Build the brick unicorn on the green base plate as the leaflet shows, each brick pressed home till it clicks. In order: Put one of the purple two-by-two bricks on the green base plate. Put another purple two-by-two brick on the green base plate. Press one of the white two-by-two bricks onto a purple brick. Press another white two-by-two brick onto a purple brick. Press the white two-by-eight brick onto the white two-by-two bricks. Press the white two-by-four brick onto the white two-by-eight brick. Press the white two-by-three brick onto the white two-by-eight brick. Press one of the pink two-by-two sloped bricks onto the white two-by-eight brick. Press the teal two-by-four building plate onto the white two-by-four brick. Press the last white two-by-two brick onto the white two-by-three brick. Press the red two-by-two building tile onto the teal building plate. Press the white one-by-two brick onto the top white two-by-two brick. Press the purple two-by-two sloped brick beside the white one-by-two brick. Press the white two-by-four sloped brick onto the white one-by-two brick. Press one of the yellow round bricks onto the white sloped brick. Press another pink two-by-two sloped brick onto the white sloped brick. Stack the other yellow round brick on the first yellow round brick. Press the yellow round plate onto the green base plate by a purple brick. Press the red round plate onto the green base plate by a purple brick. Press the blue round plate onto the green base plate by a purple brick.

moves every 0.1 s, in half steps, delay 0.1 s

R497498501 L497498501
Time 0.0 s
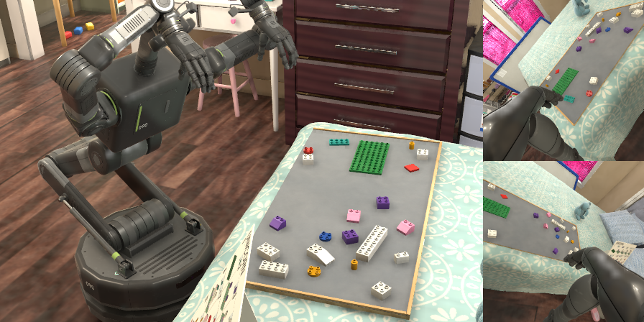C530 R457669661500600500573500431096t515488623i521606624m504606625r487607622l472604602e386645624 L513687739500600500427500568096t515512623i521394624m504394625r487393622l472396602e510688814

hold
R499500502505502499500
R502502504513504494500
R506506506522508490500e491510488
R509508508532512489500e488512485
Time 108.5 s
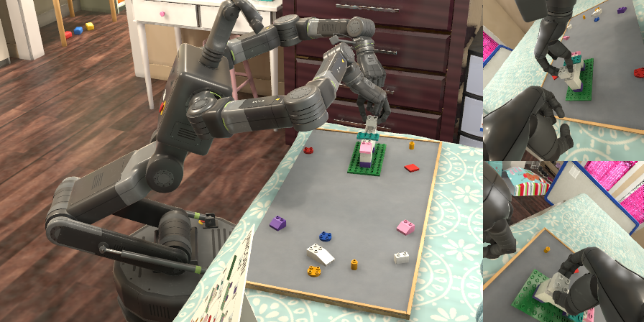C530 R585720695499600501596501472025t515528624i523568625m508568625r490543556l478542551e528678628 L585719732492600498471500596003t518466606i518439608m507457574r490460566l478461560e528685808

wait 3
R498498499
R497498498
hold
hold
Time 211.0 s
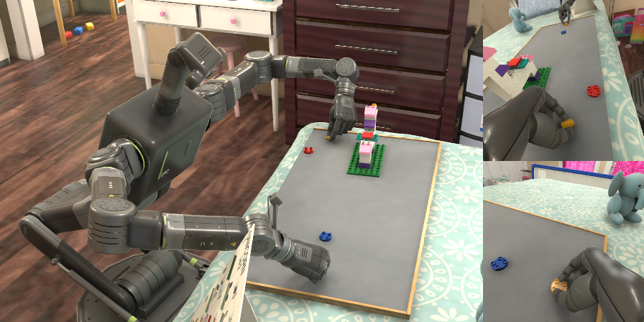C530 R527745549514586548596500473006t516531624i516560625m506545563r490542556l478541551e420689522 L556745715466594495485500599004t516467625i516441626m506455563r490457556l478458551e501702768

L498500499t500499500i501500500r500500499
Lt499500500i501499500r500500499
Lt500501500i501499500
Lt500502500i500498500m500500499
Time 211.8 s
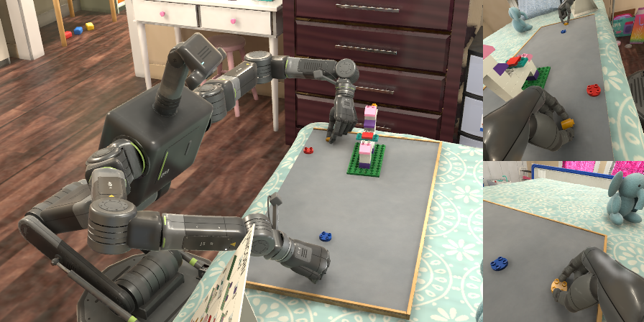C530 R527745549514586548596500473006t516531624i516560625m506545563r490542556l478541551e419689522 L556746715466594495485500599010t516471625i517436626m506456564r490457557l478459551e501703768

Lt500503500r500502505l500501503
Lt500499500i499500500m500500504r500500504l500500502
Lt500498500r500500504
Lt500497501m500499502r500500503l501501504
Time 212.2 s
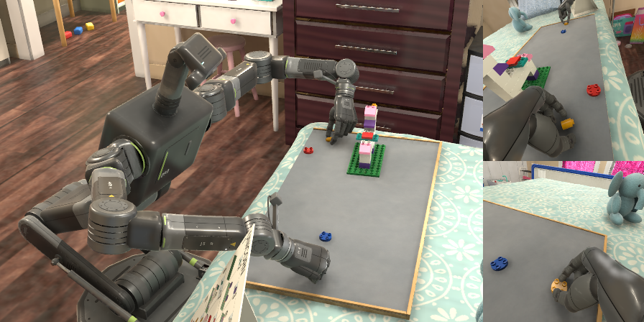C530 R527745549514586548596500473006t516531624i516560625m506545563r490542556l478541551e419689522 L556746715466594495484500599020t515478624i516430626m507457572r490460563l478460556e501703768

L500496500t500496499i500505499l501501503
L498494499500500496500t500491498i501510498m500500498r500500499l501500500
L497492498501500487500t500499500i500499500m499500500r500500501l500500501
L494490499503500472500m500500501r500500501
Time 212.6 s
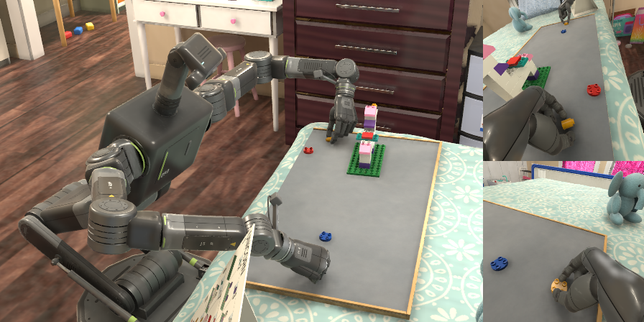C530 R527745549514586548596500473006t516531624i516560625m506545563r490542556l478541551e419689522 L557745715466594495484500599013t515473623i515435624m507456574r490460565l479461559e500703768

L489490498506500456500t500504501i499494501l500500501
L487490499508500441500
L483492497508500432500e412522533
L485496498512500427500
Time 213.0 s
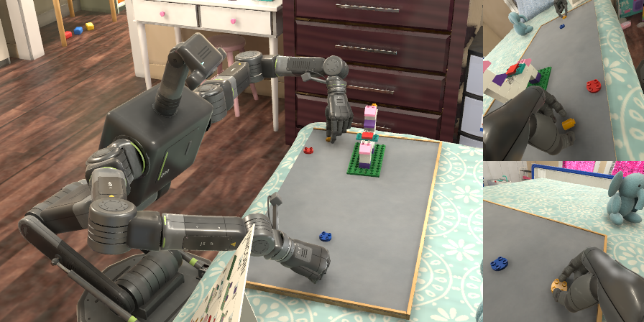C530 R527745549514586548596500473006t516531624i516560625m506545563r490542556l478541551e419689522 L556744715491600499484500599017t515475624i515431625m507456574r490460566l479461560e491703772

L485500498512500427500
L485502498512500427500
L485504498509502428500
L487504499507502434500e405528505
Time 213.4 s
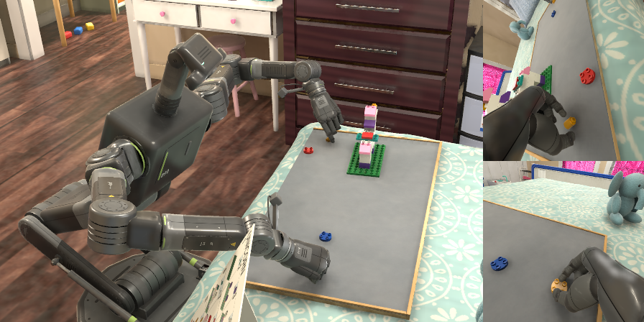C530 R527745549514586548596500473006t516531624i516560625m506545563r490542556l478541551e420689522 L556744715537593507484499599017t515475624i515431625m507456574r490460566l479461560e473708777

L489504498507500443500e420530500
L492502498507500455500e441526497
L492502498504500467500
L496502500504500479500
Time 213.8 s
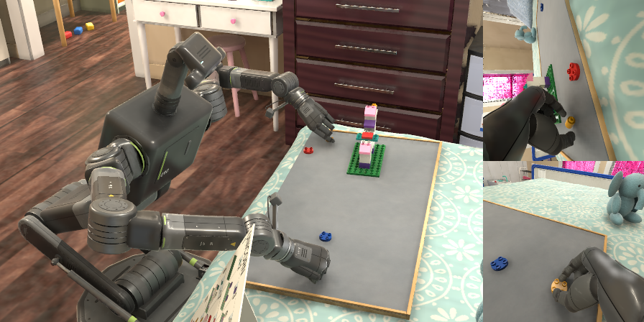C530 R527745549514586548596499473006t516531624i516560625m506545563r490542556l478541551e420689522 L555744715569571511484500599017t515475624i515431625m507456574r490460566l479461560e457712777

hold
hold
hold
hold
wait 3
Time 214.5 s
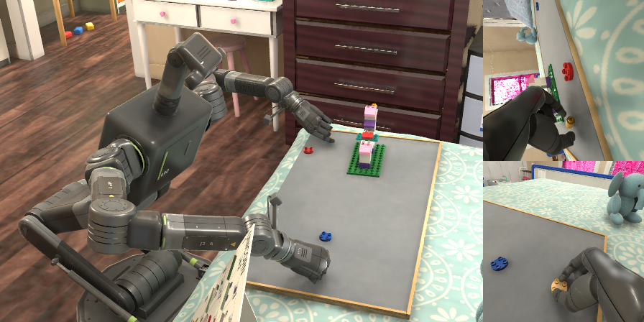C530 R527745549514586548596500473006t516531624i516560625m506545563r490542556l478541551e420689522 L555745715576564512484500599017t515475624i515431625m507456574r490460566l479461560e453714777

hold
L499502497498504499500
L500506496498508499500t500497500i500502500
L500508496t500495500i500504500
L499506497i500504500
Lt500496500i500504500
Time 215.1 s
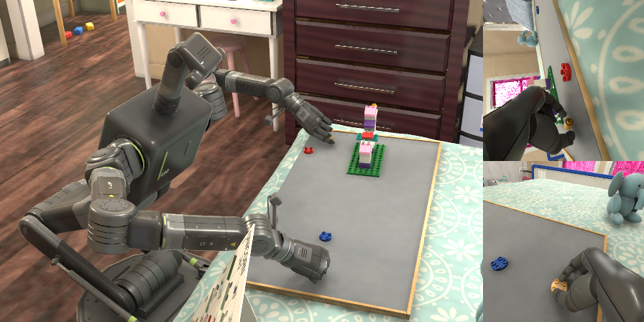C530 R527745549514586548596499473006t516531624i516560625m506545563r490542556l478541551e420689522 L555746714576564509488500599014t515473624i515432625m507456574r490460566l479461560e454714777

Lt499496500i500504500
Lt500496500i500504500
Lt500496500i500505500
L499496502t501496500i501505500
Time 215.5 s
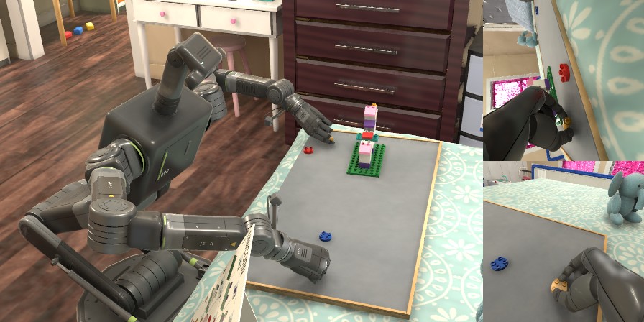C530 R527745549514586548596499473006t516531624i516560625m506545563r490542556l478541551e420689522 L555746714576564509488500599006t515468624i515437625m507456574r490460566l479461560e454714777

L499492502t501496500i501505500
L499488502500500507500t501497499i501504499m500500499
L500486500499500513500t501492497i501508497m500500497r500500497l500500498
L503486499498500522500t501488495i502512495l501500497
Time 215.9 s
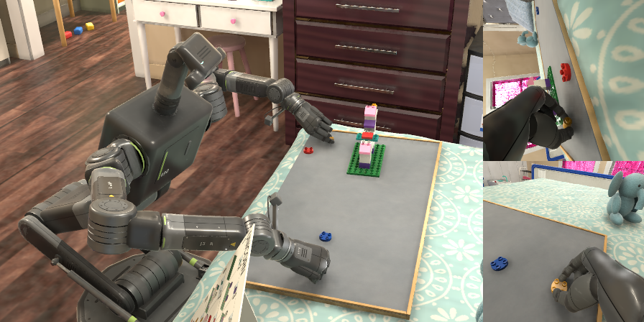C530 R527745549514586548596499473006t516531624i516560625m506545563r490542556l478541551e420689522 L555745714575565509488500599004t515467625i516439626m507456574r490460566l479461560e454713777

L504486500497500531500t501488496m500500497r500500497
L506486501495500546500t501487496m500500497r500500497l501499497e567482501
L507486500493500557500m500500497r500500497
L509488501493500566500m500500497r500500497l500500498
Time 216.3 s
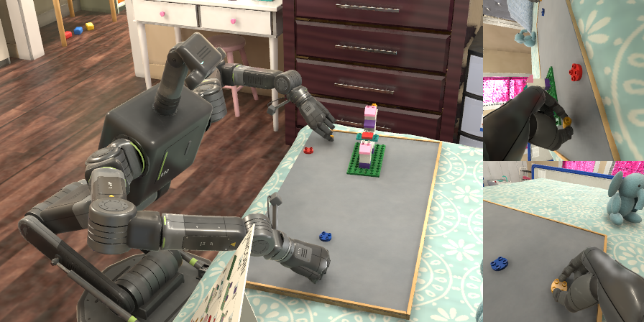C530 R527745549514586548596499473006t516531624i516560625m506545563r490542556l478541551e420689522 L555744714561579508488500599003t515466624i516441625m507456570r490460563l479461556e462710778

L512492500492500570500t501487496i502513496m500500497r500500497l500500498
L513492501493500573500t501486496m500500497l500500498
L513494501492500575500m500500497r500499497l500499498
L512496500493500573500i501514495m500500497l500499498
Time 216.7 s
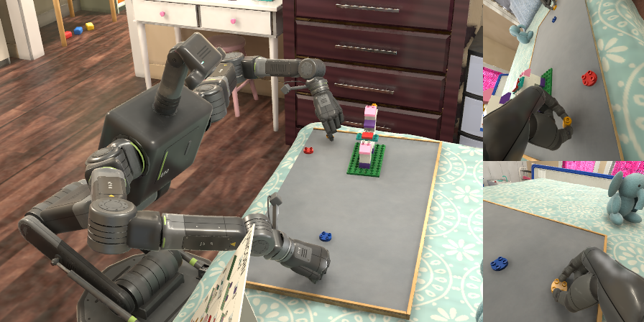C530 R527745549514586548596500473006t516531624i516560625m506545563r490542556l478541551e420689522 L556743714521598502488500599002t515466624i516440625m507456567r490460559l479460553e481705776

L512498500493500573500
L512500500494500571500i502514495m500499498r499499499l500499499
L512502500493500569500
L509504501494500560500
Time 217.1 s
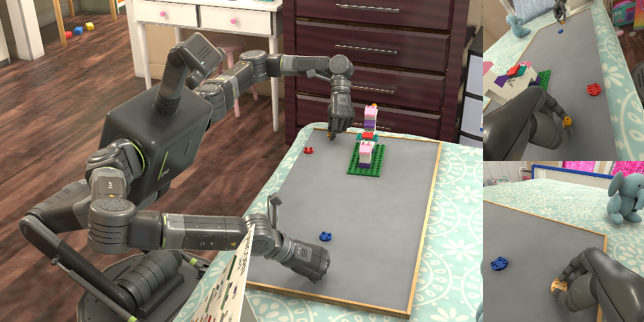C530 R527745549514586548596500473006t516531624i516560625m506545563r490542556l478541551e420689522 L557743714473596496488500599003t515465624i516440625m507456564r490459557l478459551e499702769

L507504500496500549500r500498499
L504504500498500534500
L503502499498500522500
hold
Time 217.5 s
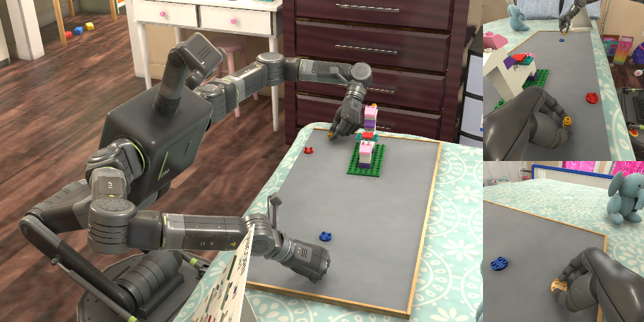C530 R527745549514586548596500473006t516531624i516560625m506545563r490542556l478541551e419689522 L557744714443582493488500599003t515465624i516440625m507455563r490457556l478459551e511702761

hold
hold
hold
L497504501
L496508500
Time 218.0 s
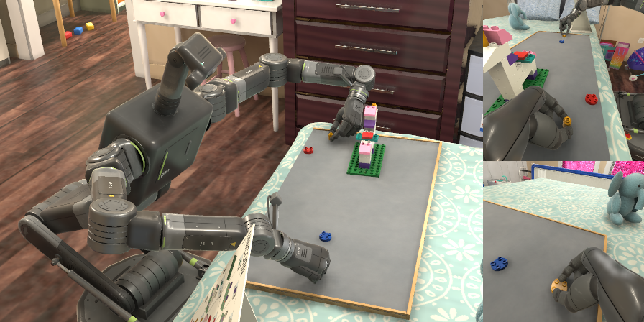C530 R527745549514586548596500473006t516531624i516560625m506545563r490542556l478541551e419689522 L557744714439579492488500599003t515465624i516440625m507455563r490457556l478459551e513702760

L496510500
L498506499500502500500
hold
L499500497t501490497i501511497
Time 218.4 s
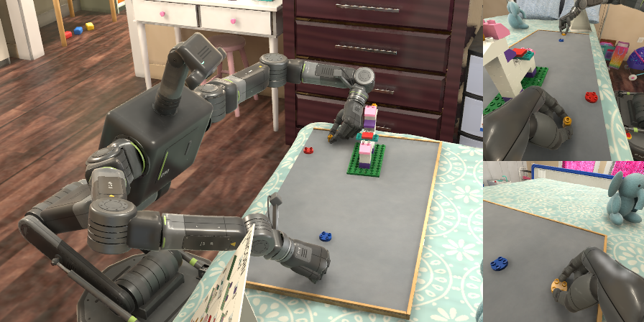C530 R527745549514586548596500473006t516531624i516560625m506545563r490542556l478541551e419689522 L557746714439579493488500599003t515465624i516440625m507455563r490457556l478459551e512703760

Lt500496499i501504499
Lt499500500i500499500
Lt499501500i500499500
Lt499502500i500499500
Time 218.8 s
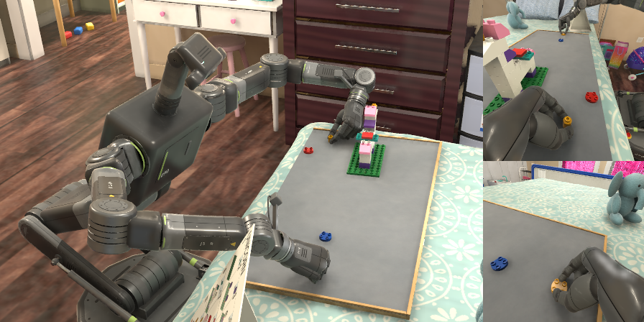C530 R527745549514586548596500473006t516531624i516560625m506545563r490542556l478541551e419689522 L557746714439579493489500599005t516466624i516438626m507455563r490457556l478459551e513703760

Lt499503500i500498500
Lt499507500i500494500m500500502r500501501l500501501
Lt499511500i499491499m500499504r500501502l500501504
Lt499512500i499491499m500501506r500502506l500501503
